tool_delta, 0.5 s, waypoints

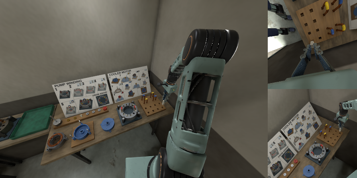R 266 579 510, 1 100 1, -29 0 96, 13. Base. Camera 696, 0 67 74, 100 0 0

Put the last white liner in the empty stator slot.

R600497452502500607493 B500500500
